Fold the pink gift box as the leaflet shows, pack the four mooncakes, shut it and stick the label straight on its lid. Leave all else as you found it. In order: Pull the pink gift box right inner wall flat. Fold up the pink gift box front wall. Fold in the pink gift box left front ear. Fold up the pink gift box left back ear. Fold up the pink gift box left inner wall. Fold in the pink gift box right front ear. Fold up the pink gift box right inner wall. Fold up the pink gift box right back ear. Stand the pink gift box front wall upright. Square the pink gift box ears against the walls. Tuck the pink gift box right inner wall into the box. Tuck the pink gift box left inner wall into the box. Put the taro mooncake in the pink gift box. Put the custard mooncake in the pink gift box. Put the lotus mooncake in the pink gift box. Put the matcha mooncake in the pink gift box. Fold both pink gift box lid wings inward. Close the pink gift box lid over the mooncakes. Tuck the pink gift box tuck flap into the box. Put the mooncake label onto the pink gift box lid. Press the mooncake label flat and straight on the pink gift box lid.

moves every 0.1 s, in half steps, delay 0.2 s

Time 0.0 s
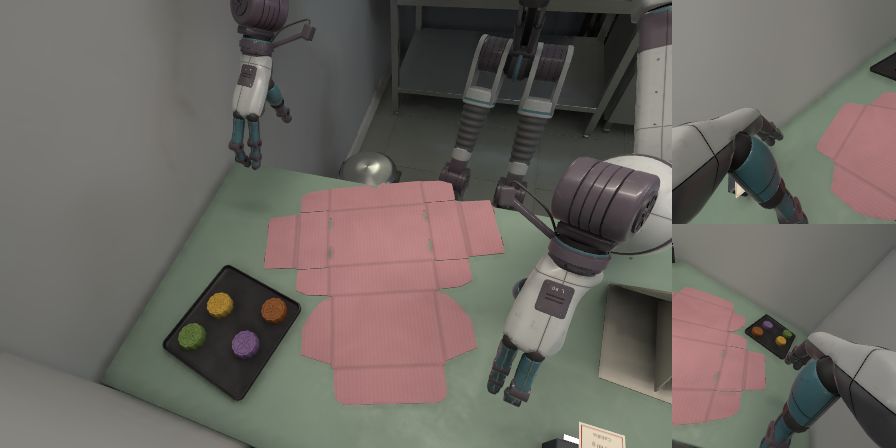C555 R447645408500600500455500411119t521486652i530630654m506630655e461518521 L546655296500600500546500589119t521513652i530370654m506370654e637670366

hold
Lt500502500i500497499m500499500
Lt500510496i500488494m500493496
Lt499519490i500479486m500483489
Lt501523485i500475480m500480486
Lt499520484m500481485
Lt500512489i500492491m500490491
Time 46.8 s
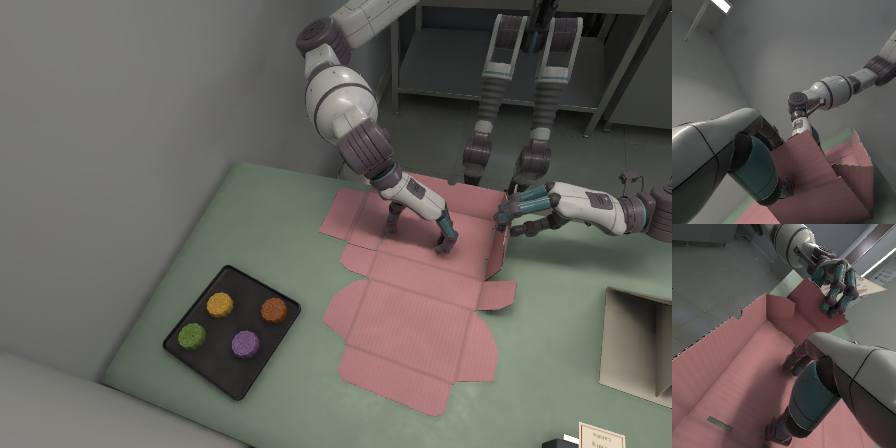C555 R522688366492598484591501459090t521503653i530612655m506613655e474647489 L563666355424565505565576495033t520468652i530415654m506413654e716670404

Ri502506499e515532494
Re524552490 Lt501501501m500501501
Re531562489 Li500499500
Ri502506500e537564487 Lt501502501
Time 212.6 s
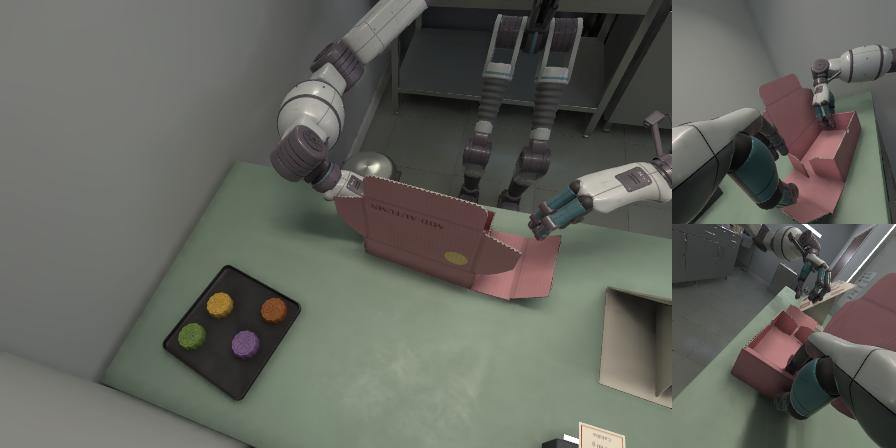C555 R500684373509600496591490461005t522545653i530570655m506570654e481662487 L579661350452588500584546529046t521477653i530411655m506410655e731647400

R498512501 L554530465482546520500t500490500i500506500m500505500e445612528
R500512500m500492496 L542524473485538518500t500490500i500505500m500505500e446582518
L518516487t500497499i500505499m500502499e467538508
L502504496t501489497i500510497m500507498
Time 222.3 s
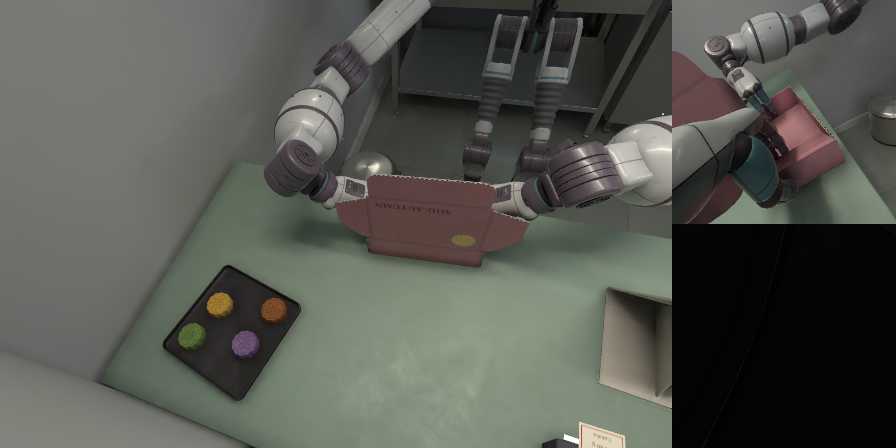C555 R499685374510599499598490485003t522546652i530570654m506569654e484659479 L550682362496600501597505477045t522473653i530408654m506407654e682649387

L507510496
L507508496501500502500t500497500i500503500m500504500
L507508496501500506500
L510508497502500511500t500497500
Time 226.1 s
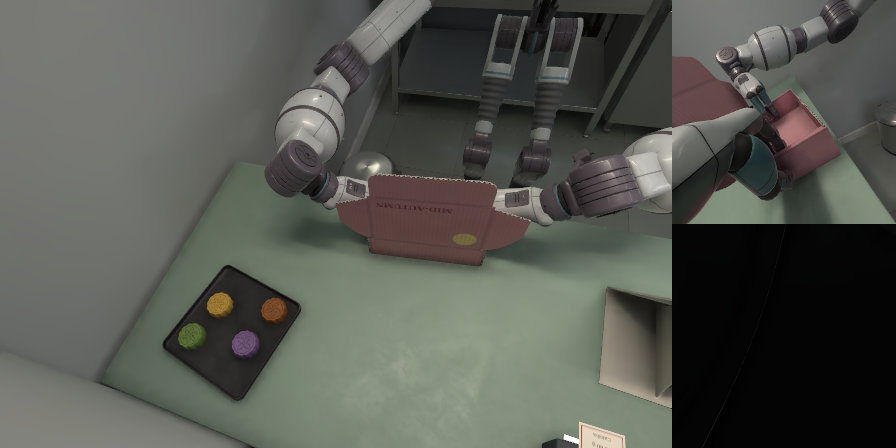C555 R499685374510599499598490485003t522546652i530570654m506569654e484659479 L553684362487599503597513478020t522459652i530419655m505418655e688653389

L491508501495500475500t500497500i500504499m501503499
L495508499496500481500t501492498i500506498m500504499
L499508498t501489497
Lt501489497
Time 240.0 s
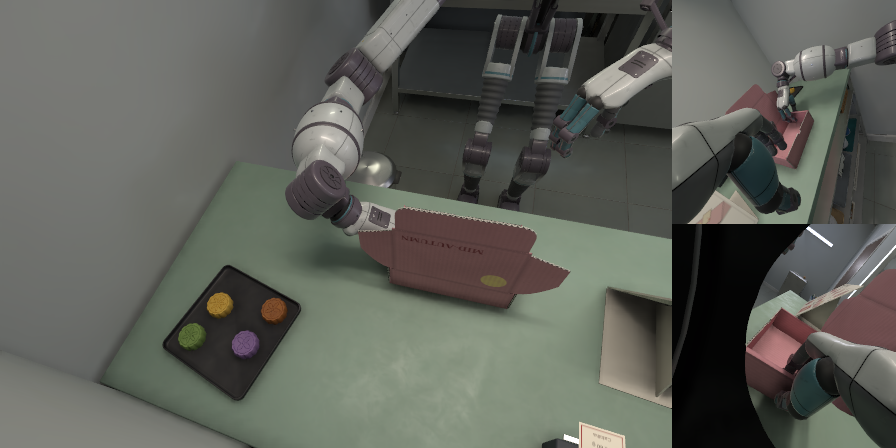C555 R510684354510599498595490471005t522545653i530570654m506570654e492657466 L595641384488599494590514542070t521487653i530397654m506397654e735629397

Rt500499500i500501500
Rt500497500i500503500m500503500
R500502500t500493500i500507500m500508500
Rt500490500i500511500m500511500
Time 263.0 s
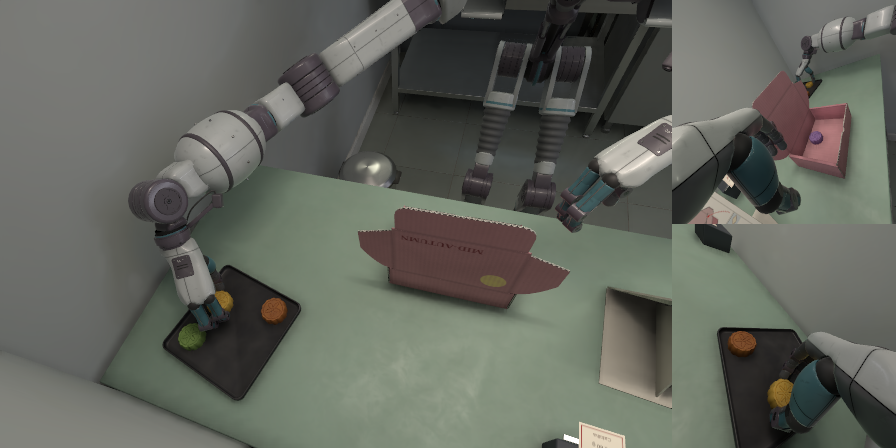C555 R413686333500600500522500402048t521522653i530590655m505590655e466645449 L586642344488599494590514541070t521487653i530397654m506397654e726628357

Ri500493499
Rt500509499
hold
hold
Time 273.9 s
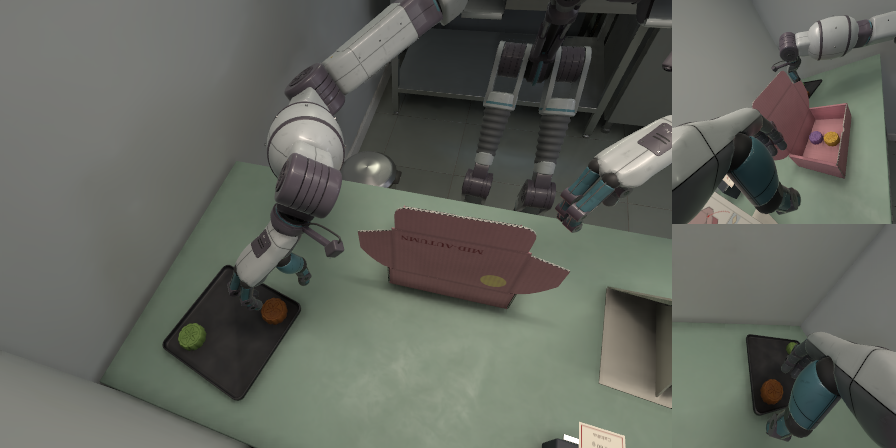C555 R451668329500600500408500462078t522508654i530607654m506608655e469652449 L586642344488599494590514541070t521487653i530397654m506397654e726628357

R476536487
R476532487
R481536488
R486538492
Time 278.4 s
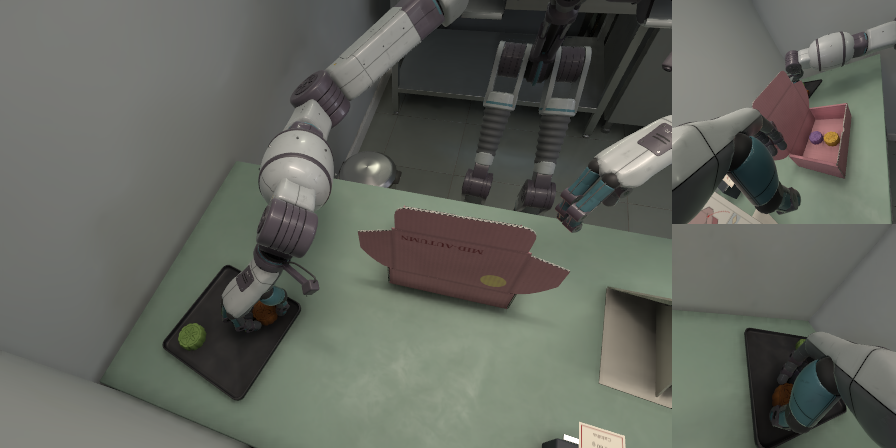C555 R439686323500600500408500462041t522523653i530579654m506588655e471656447 L586642344488599494590514541070t521487653i530397654m506397654e726628357

hold
R518454510e490482504
R536410520e484468508
R551386537
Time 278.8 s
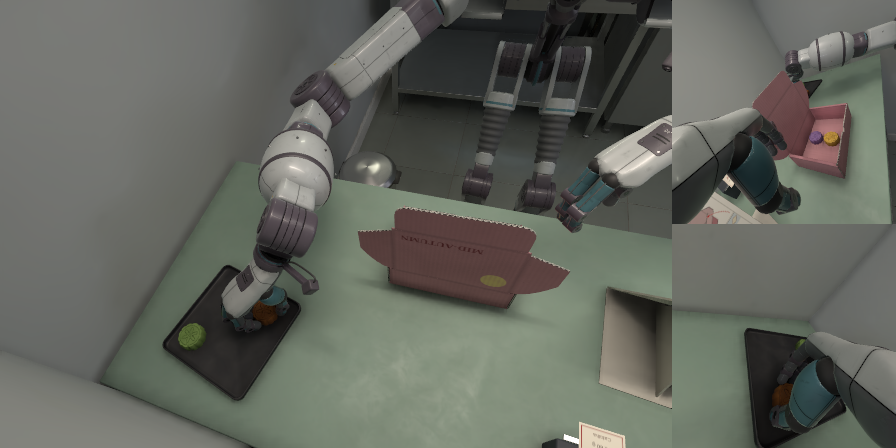C555 R439686323500600500408500462041t522523653i530579654m506588655e471656447 L586642344488599494590514541070t521487653i530397654m506397654e726628357

R557398552
R556414562
R555432567503494498500
R557454575503472498500e469488568
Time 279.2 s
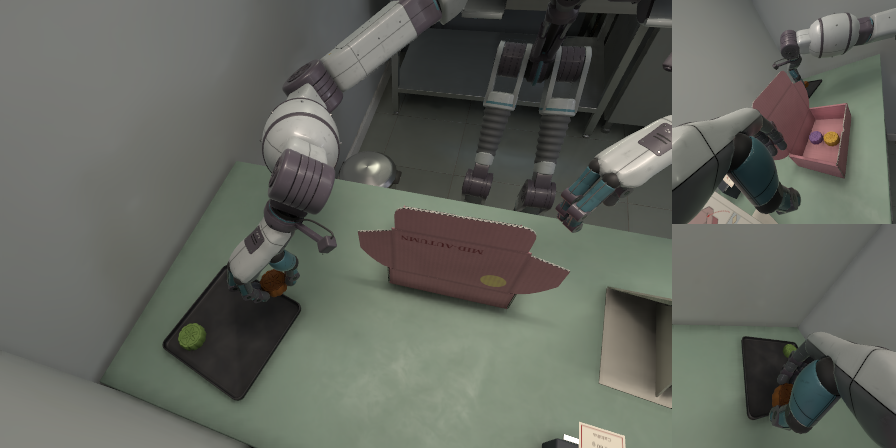C555 R450665332499600499408499462040t522523653i530579654m506588655e468651451 L586642344488599494590514541070t521487653i530397654m506397654e726628357

R561470580503448498500e462490598
R561482585501436497500e463488612
R563492584502434496500e467482614
R563496581502434496500e472478615
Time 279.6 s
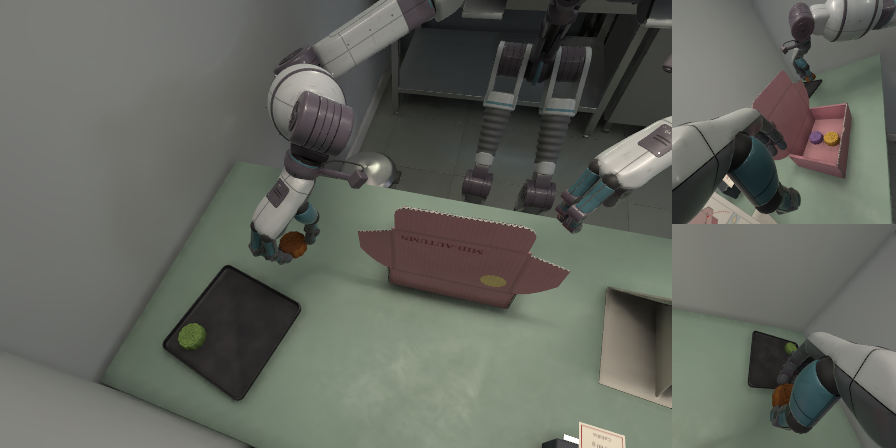C555 R461657345499600500416499445040t522523653i530579654m506588655e461649464 L586642344487599494590514541070t521487653i530397654m506397654e726628357

R566498577502432496500
R570498565500432496500
R578500551500438496500i499497499
R588500526500460496500
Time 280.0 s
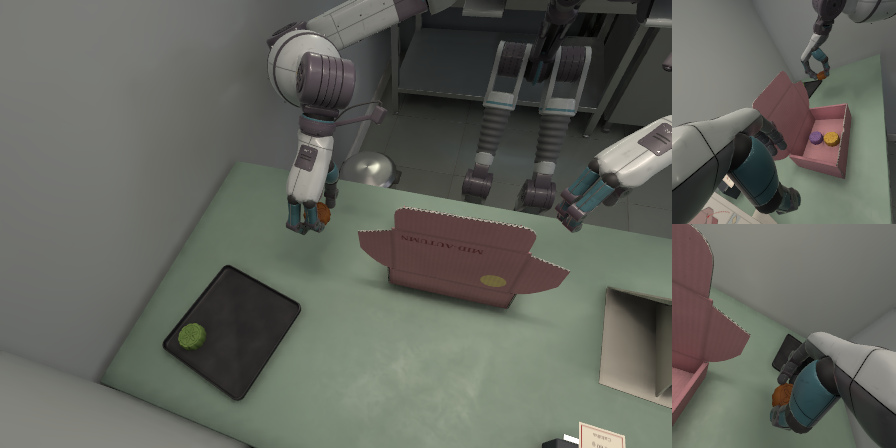C555 R476656364498600500456499410040t522523653i530579654m505588655e456645488 L586642344487599494590514541070t521487653i530397654m506397654e726628357

R599500501
R613500478
R621500464e522538398
R624500462502500499500e529536386
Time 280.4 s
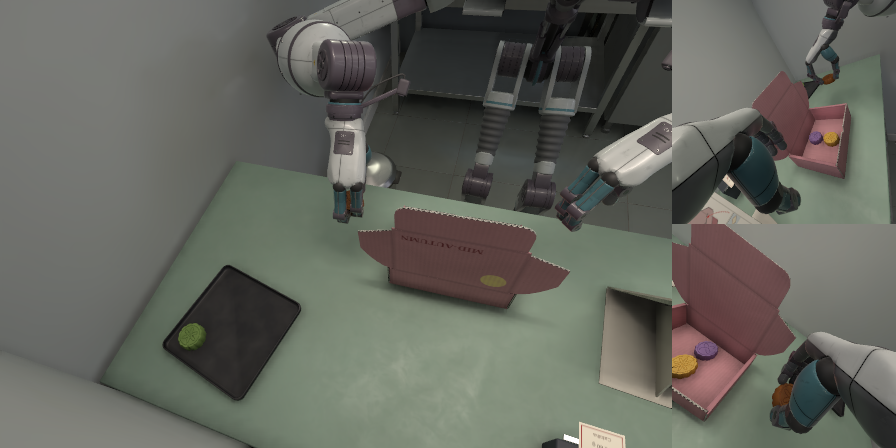C555 R495656368499600499478499402041t522523653i530579654m505588655e455644493 L586641345488599494590514541070t521487653i530397654m506397654e726628357

R624498462e536534382
R624498462e542532381
R624500462e549528381
R625506459e557526383
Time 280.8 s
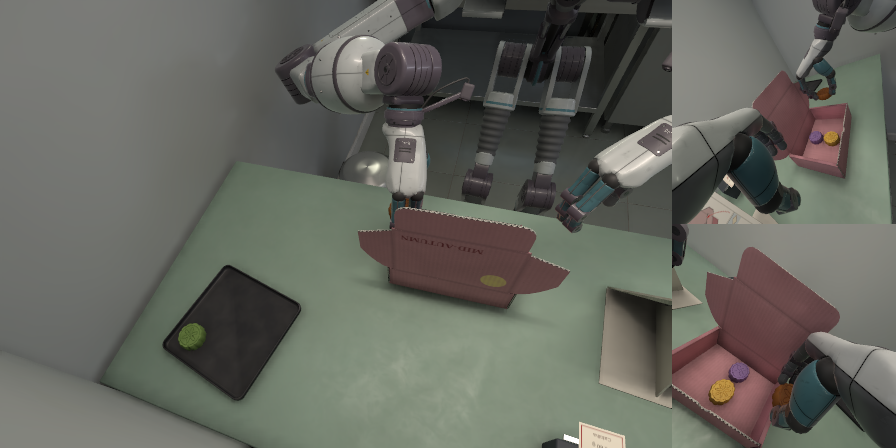C555 R520656360500600500478500402041t522523653i530579654m505588655e461652471 L586641344488599494590514541070t521487653i530397654m506397654e726628357

R624514457e563526389
R608538458e561532411
R583552459e552532440
R545540475
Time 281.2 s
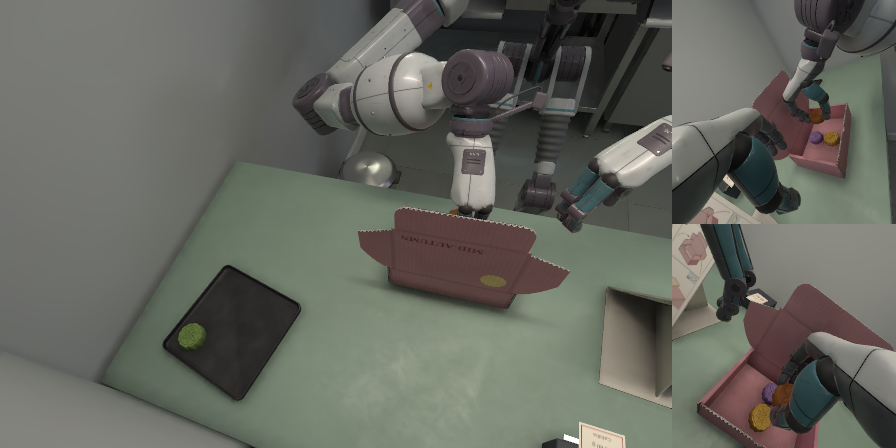C555 R546658352500600500478500402041t522523653i530579654m505588655e472658446 L586642344488599494590514541070t521487653i530397654m506397654e726628357

hold
R498500501
hold
R500500500t499510498
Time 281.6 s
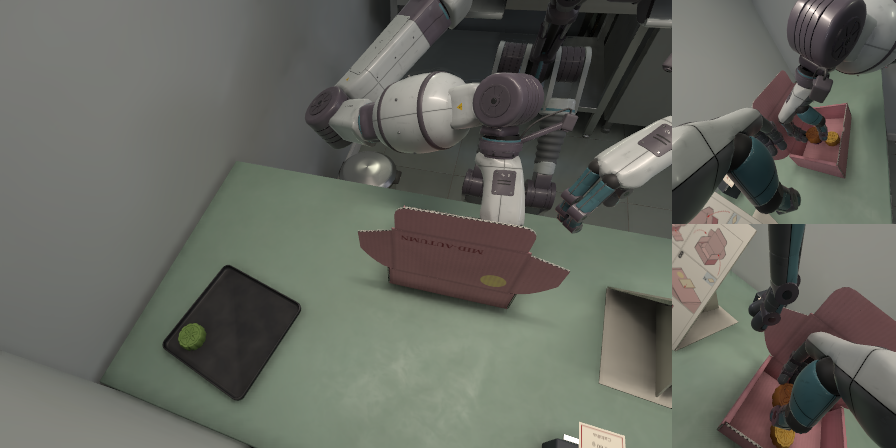C555 R554664347500600500478500402041t522523653i530579654m505588655e480662438 L586642344488599494590514541070t521487653i530397654m506397654e726628357

hold
R503510501
R505530504
R508546505
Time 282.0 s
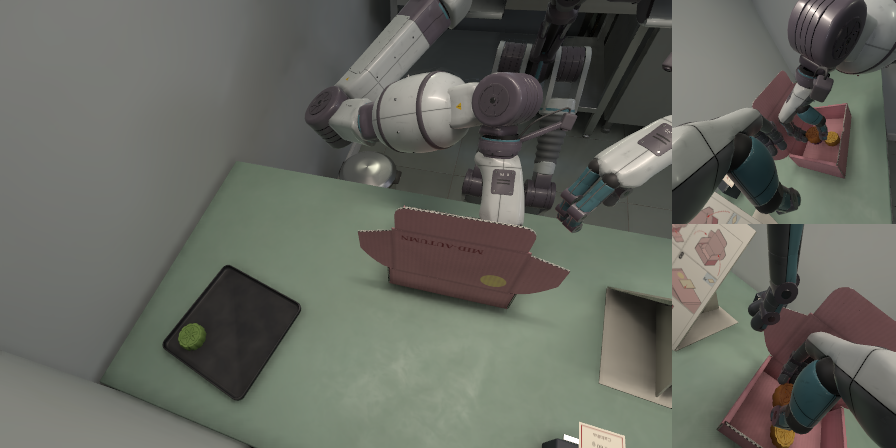C555 R554665347500600500479500402040t521523653i530579654m505588655e480662438 L586642344488599494590514541070t521487653i530397654m506397654e726628357

R508552505
R507552503
R505552501
R503552501
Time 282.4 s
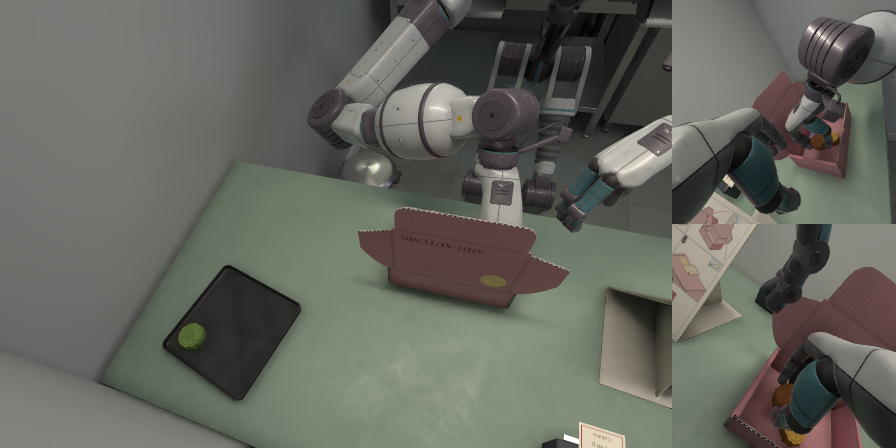C555 R556674348500600500479500402040t521523653i530579654m505589655e480666441 L586642344488599494590514541070t521487653i530397654m506397654e726628357

R501552502e498518520
R498542501t500505500i500499500m500497499e499512517
R498520501t501500500i500499500m500499500e498504508
Rt500499500i500501500m500501500
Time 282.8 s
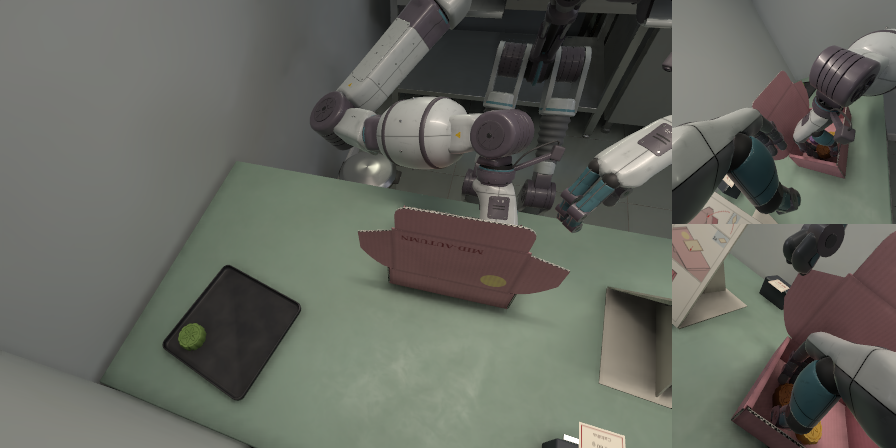C555 R556685348500600500479500402041t521523653i530579654m505589655e481671445 L586642344488599494590514541070t521487653i530397654m506397654e726628357

hold
Rt499500500i500502500m500501500
Rt500499500m500502500
Rt500495500i500505500m500505500
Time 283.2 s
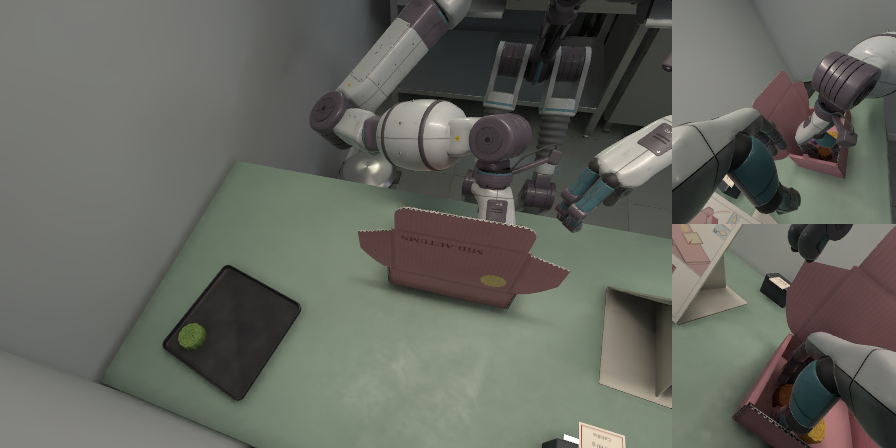C555 R556686348500600500478500402044t521521653i530580654m505590655e480672446 L586641344488599494590514541070t521487653i530397654m506397654e726628357

Rt500493500i500512500m500508499
Rt500490500i500517500m500508499
Rt501491500
Ri500507500
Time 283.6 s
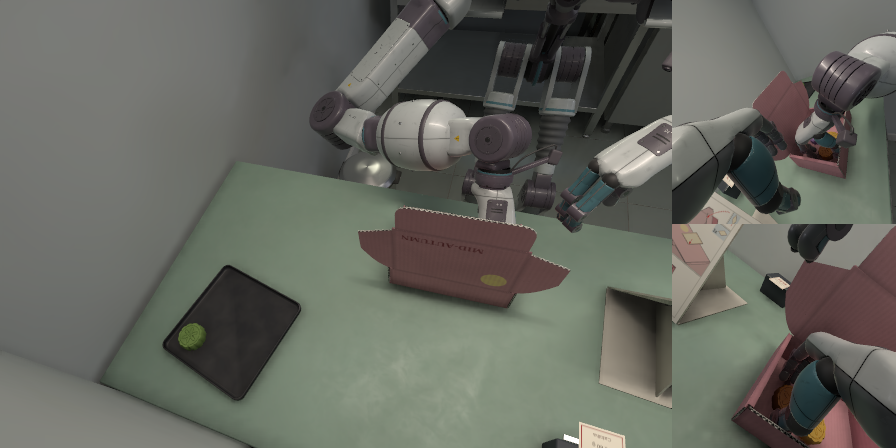C555 R556686348500600500478500402056t521517653i530590654m505597655e480672446 L586642344488599494590514541070t521487653i530397654m506397654e726628357

Rt501496500
Rm501500500
Rt500499500
R500476500
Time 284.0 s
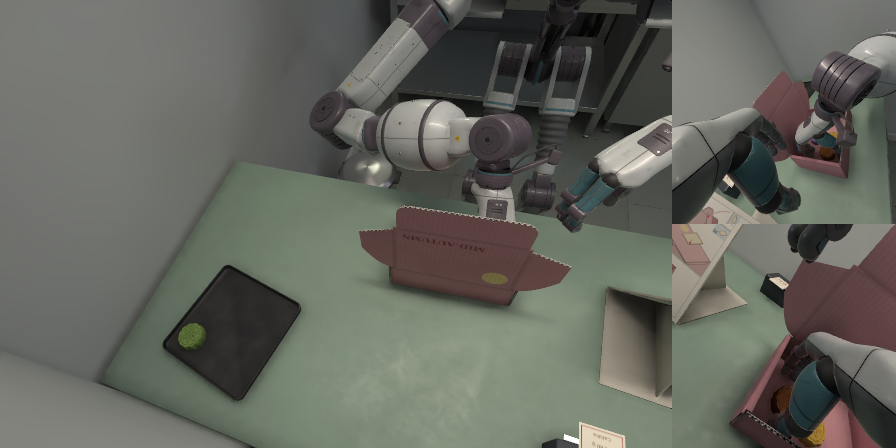C555 R556686348500600500479500402070t522509653i530600654m505600654e480672446 L586642344488599494590514541070t521487653i530397654m506397654e726628357

R500434500t500501500
R502400499t500502500
R502392499t500504500
R475410508t500497500i500506500m500506500e484452482
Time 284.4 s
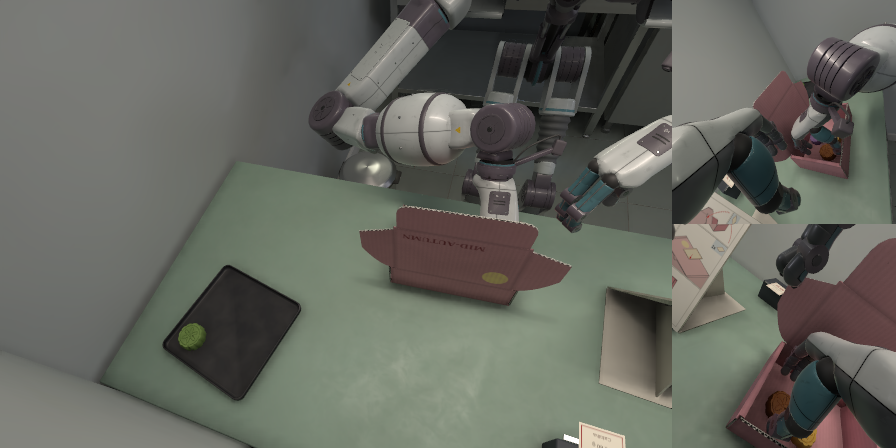C555 R556677348500600500479500402070t522509653i530600654m506600654e480670444 L586642344488599494590514541070t521487653i530397654m506397654e726629357

R427440523i500507500m500507500e455456537
R389464537t500497500e436468583
R376474543e435470601
R376478543t500501500e437468609
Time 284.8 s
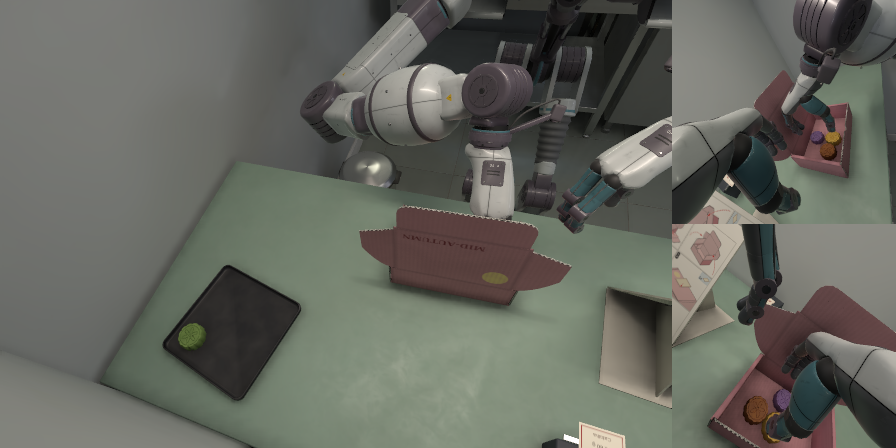C555 R550662350500600500479500402076t522508653i530605654m506605654e476661442 L587642344487599494590514541070t521487653i530397654m506397654e726628357

R380480541e445464609
R380486541
R378492542
R376496543
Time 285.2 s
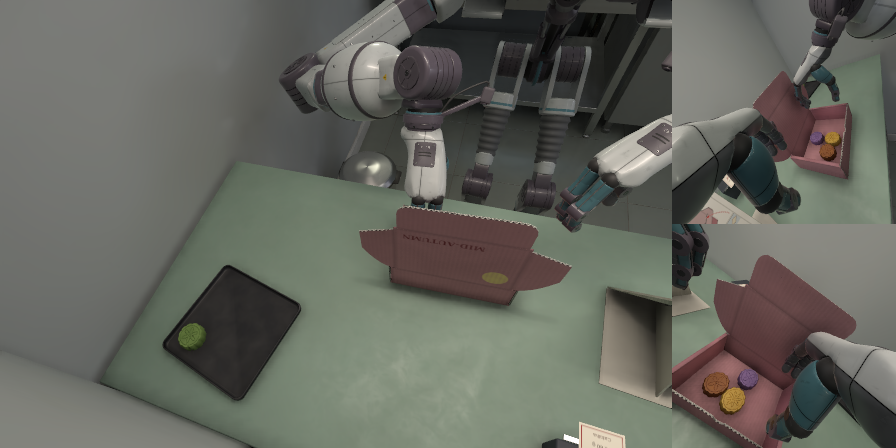C555 R522657360500600500479500402078t522509653i530607654m506607654e464654464 L586642344487599494590514541070t521487653i530397654m506397654e726628357

R378498542
R380500533
R383500520500502500500e486458577
R386500497500506500500e491470543
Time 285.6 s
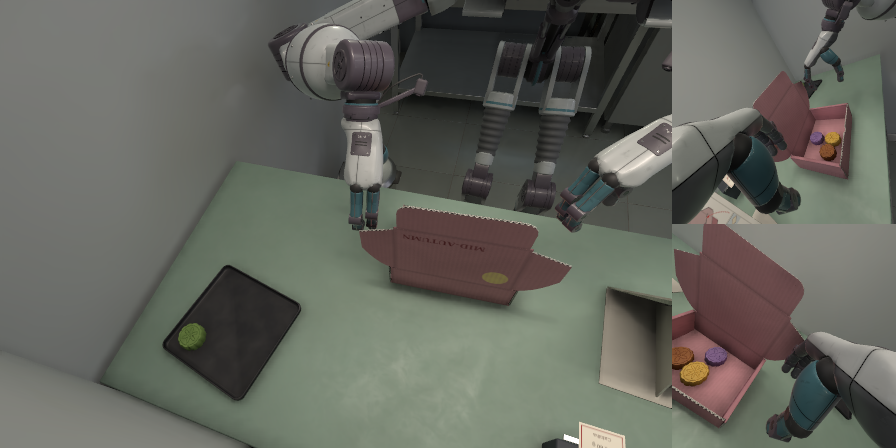C555 R496656369500600500479500402078t522509653i530607654m506607654e456646488 L586641345487599494590514541070t521487653i530397654m506397654e726628357

R387502473500510500500e498490504
R389504453500512500500e503508470
R391502437501512502500e505514447
R393502429499514503500
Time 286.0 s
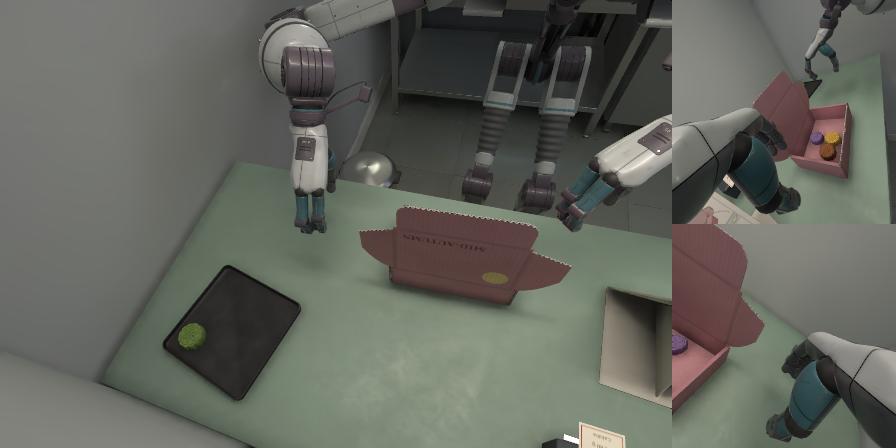C555 R472656367501600500474500403078t522509653i530607654m506607654e454641498 L586641345488599494590514541070t521487653i530397654m506397654e726629357

R395502428499514503500
R395500428499514503500
R395500428499514503500
R394504426499514503500
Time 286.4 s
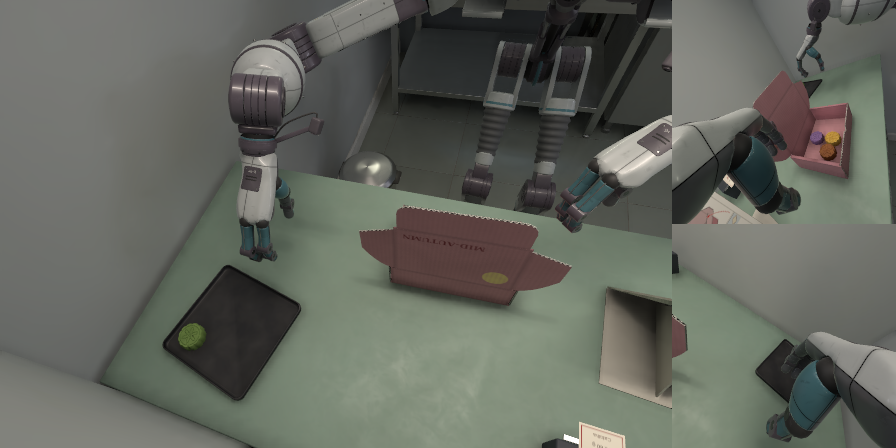C555 R450656353501600501465501406078t522509653i530607654m506607654e456644485 L586642344488599494590514541070t521487653i530397654m506397654e726628357

R391508426498514504500
R396514425498512504500
R403528430498508504500
R413544434e525484422
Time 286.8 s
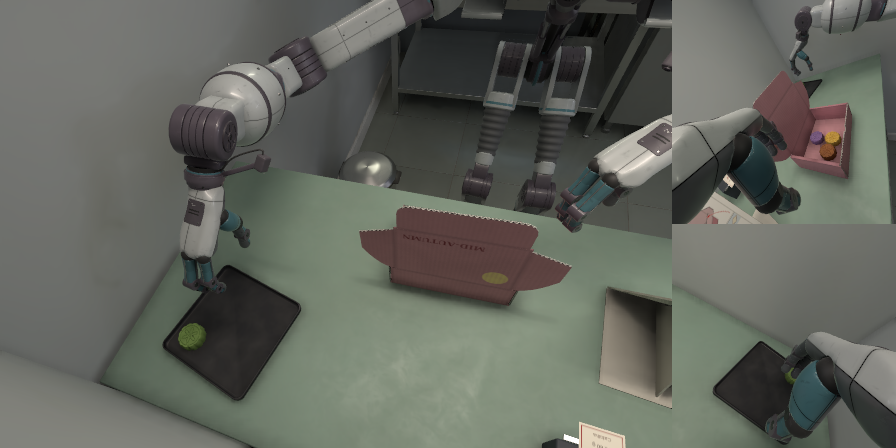C555 R427657338502600501456501410078t522509653i530607654m506607654e459644467 L586642344488599494590514541070t521487653i530397654m506397654e726628357

R417560436499502505500
R438552451
R471530476
R493506493
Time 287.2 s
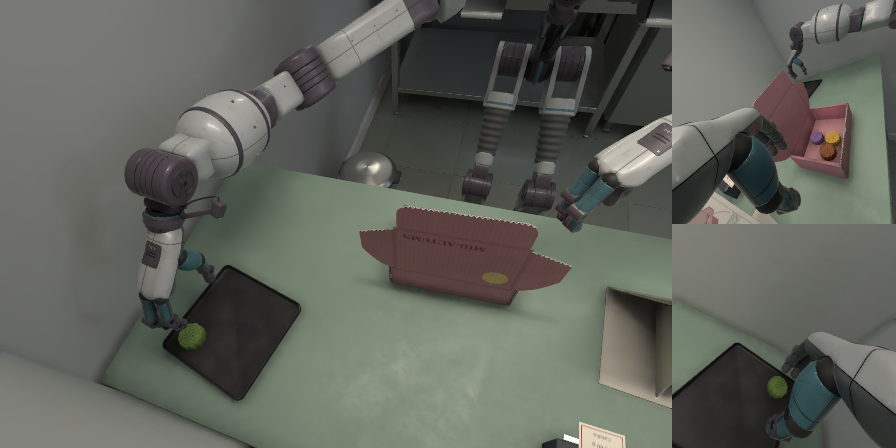C555 R410665326502600500454501411078t522509653i530607654m506607654e465640449 L586641344488599494590514541070t521487653i530397654m506397654e726628357

R502496499
hold
hold
hold
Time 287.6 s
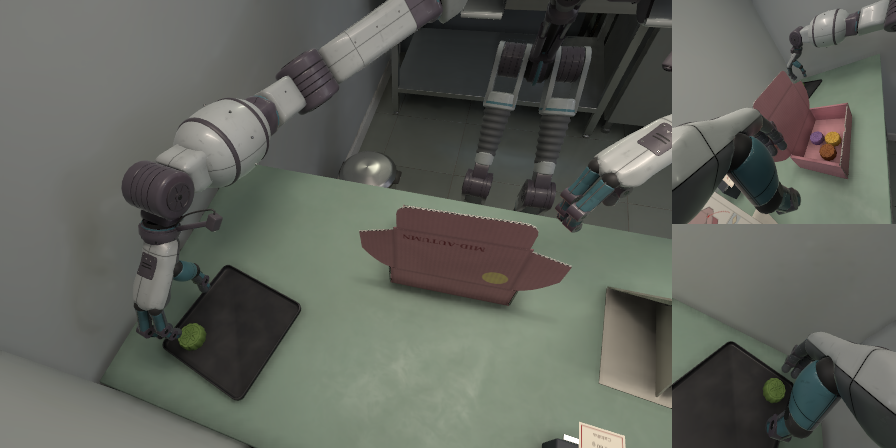C555 R406668323500600500454500411078t522509653i530607654m506607654e467640445 L586641345488599494590514541070t521487653i530397654m506397654e726628357

R501502497
R501500497
hold
hold
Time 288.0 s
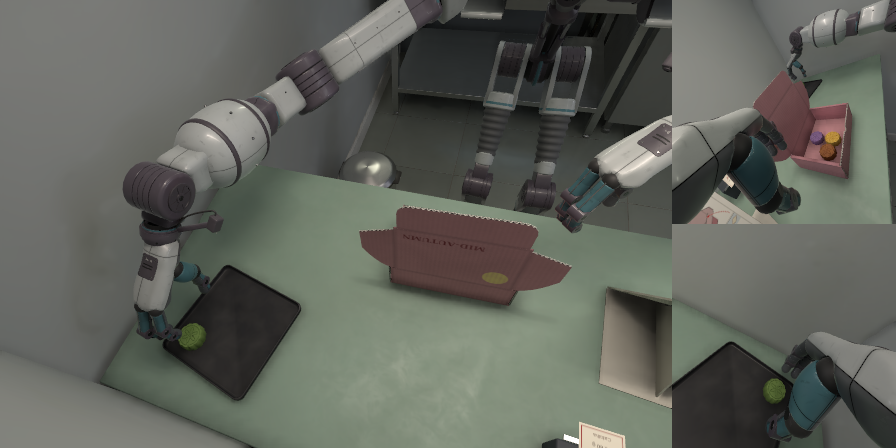C555 R406669322500600500454500411078t522509653i530607654m506607654e467640445 L586642344488599494590514541070t521487653i530397654m506397654e726628357

hold
R494514490
R489528478
R487534471
R487534471
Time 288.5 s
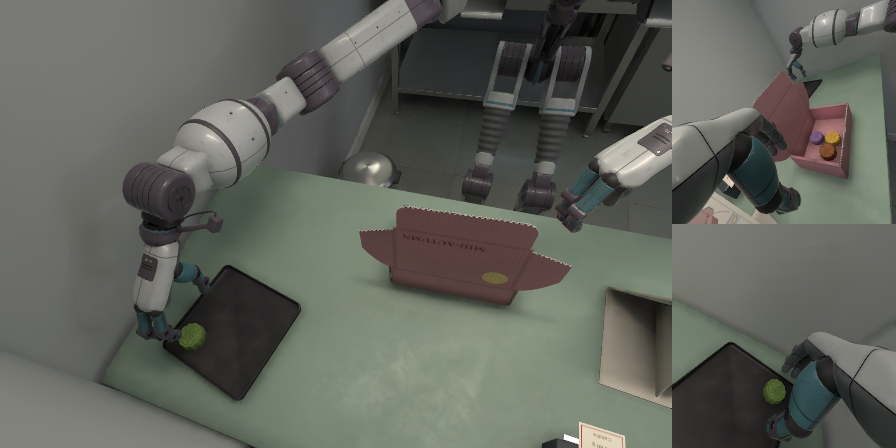C555 R406669322500600500454500411078t522509653i530607654m506607654e467640444 L586641345488599494590514541070t521487653i530397654m506397654e726628357

R488536477
R492538484
R495540491
R498540501
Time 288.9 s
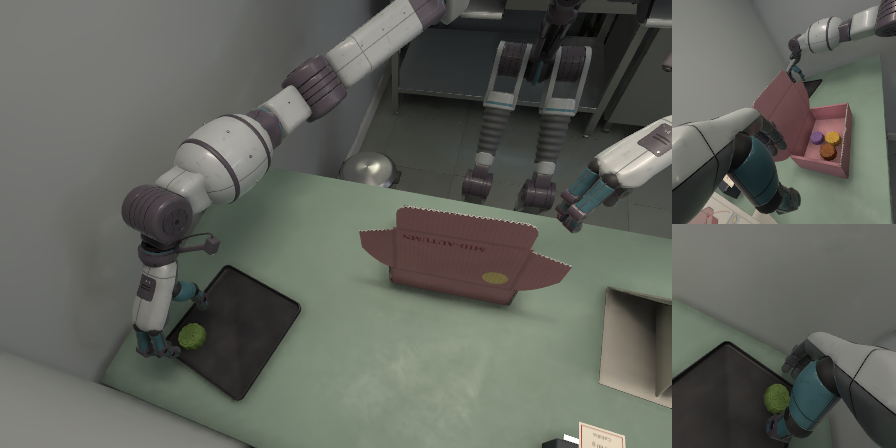C555 R403676316500600500454500411078t522509653i530607654m506607654e472638436 L586642344488599494590514541070t521487653i530397654m506397654e726628357

R504528510
R509510518500500500500
R510502524
R512502523
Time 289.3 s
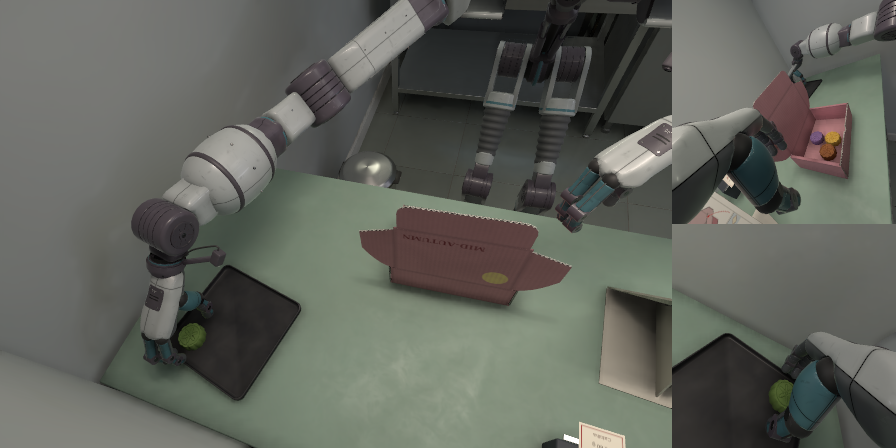C555 R403684315500600500454500411078t522509653i530607654m506607654e473641435 L586642344488599494590514541070t521487653i530397654m506397654e726628357

R510510517
R506514510
R503512505
R501504502
